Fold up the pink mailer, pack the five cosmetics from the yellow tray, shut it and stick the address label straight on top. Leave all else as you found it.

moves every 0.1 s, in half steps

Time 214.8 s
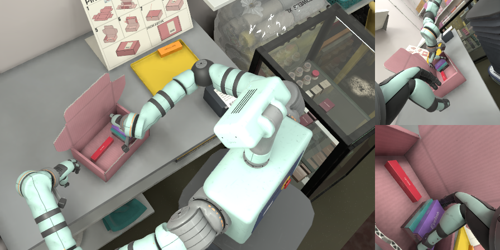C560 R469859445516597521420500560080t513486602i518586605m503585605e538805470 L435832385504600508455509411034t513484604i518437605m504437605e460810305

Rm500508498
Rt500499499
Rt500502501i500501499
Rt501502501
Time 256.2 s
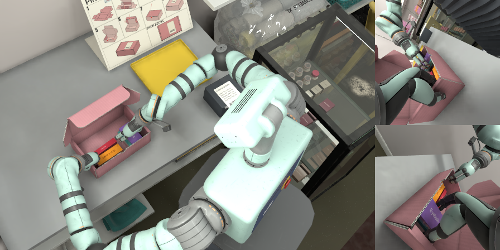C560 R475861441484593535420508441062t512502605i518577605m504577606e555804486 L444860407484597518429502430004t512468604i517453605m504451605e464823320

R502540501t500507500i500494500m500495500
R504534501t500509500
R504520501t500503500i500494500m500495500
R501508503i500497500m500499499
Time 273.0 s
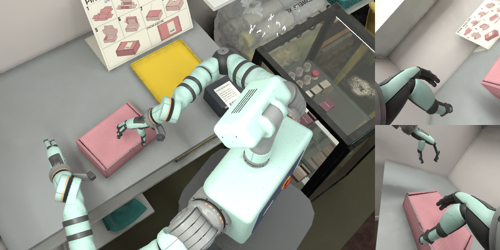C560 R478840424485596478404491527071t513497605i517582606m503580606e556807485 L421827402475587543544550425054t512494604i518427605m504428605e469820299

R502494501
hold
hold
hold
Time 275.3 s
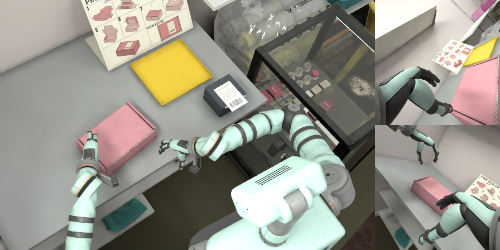C560 R512839407477596485423492563072t513497605i517582606m503582605e608807431 L451827409494587550510550414054t512494604i518427605m504428605e453820297

hold
hold
hold
hold
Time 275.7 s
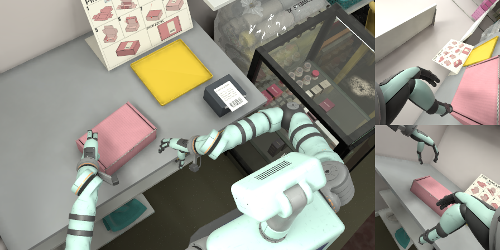C560 R512839407477596485423492563072t513497605i517582606m503582605e607807432 L451827409494587550510550414054t512494604i518427605m504428605e453820296

hold
hold
hold
hold
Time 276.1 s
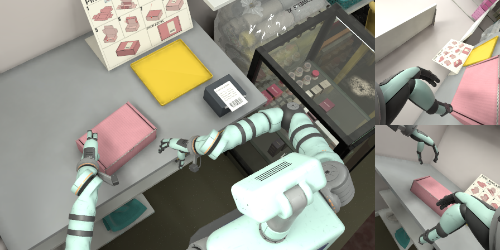C560 R512839407477596485423492563072t513497605i517582606m503582605e607807432 L451827409494587550510550414054t512494604i518427605m504428605e453820297

R524494512507504504500t500503500i500496500m500495500
R548490527516506509500t500509500i500490500m500489500
R578486547525510514500t500510499i500489499m500488500
R603484565532516518500t500509499i500490499m500488500
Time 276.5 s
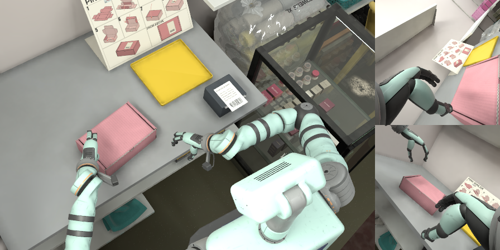C560 R521837414471596497427480565056t513504605i517573605m503573605e619808432 L450827409494587550510550414054t512494604i518427605m504428605e453820296

R615482573537518522500t500509500i500489500m500488500e636496486
R617486574540518521500t499511500i500489500m500490500e642486475
R618498572538520520500t500511500i500495500m500495500e641490456
R619512568537520522500t500503500i500495500m500497500e633488441
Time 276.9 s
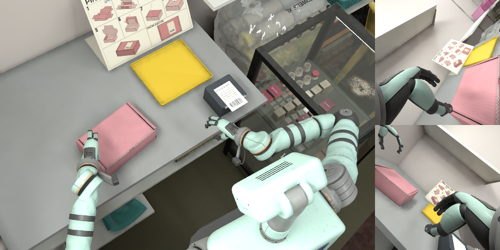C560 R550835434456584532444447564032t513517605i517562605m503561605e650806426 L451827409494587550510550414054t512494604i518427605m504428605e453820296

R620526564540518521500t500503500e619488432
R620540560540518521500t500503500m500498500e600494428
R620548558540518521500t501517496i500490498m500494498e576502429
R614550556538518520500t500503500i500498500m500499500e554510441
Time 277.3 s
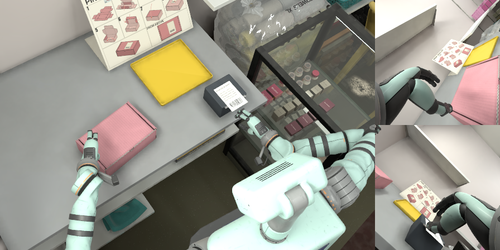C560 R575843448451564559462423551018t513525603i517555604m503557604e673804412 L451827409494587550510550414054t512494604i518427605m504428605e453820297

R586552554529514515500t500498500i500502500m500501500
R551552551520510510500
R519542539513506506500
R497528522
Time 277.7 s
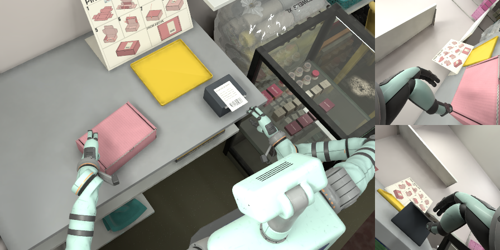C560 R584853458450551570470414542027t513520604i517559605m503559605e675810406 L451827409494587550510550414054t512494604i518427605m504428605e453820297

R495512511
hold
hold
hold
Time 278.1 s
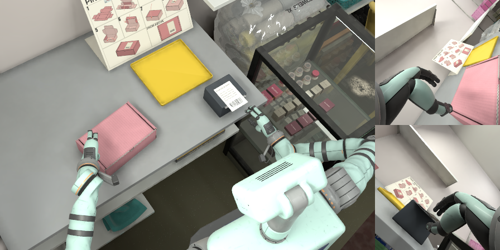C560 R584854459450551570470414542027t513519604i517560605m503559605e674812406 L451827409494587550510550414054t512494604i518427605m504428605e453820297

hold
R499498497
hold
hold
R501496498
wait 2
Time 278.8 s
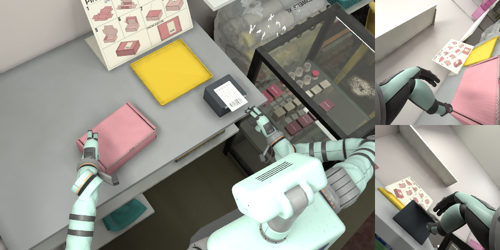C560 R584854459450551570470414542027t513519604i517560605m503559605e673812406 L451827409494587550510550414054t512494604i518427605m504428605e453820297

R488496513
R473496527500498500500
R468498536
R469498541e469508526
